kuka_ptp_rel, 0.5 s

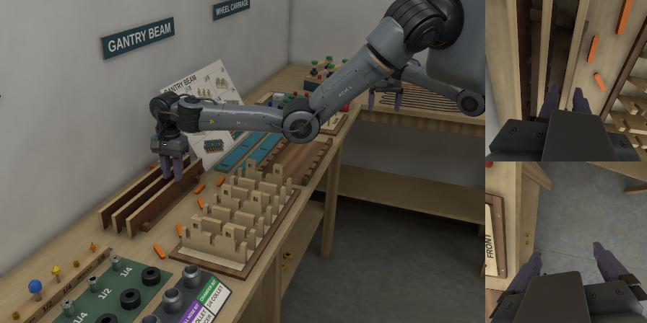R joints 21 3 -16 87 28 -109 13, 534 -196 930, 0 0 -100, -43 -90 0, 94. L joints 25 30 52 59 -20 -99 -89, 388 727 935, 0 0 -100, -77 -63 0, 28. Torso joints 526. Base. Camera -703 1037 1551, 80 -39 -46, -44 -90 -1

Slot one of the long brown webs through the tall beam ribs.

L: PTP_REL {A1 -0.85, A2 0.65, A3 -1.19, A4 -4.86, A5 0.49, A6 5.12, A7 0.34}
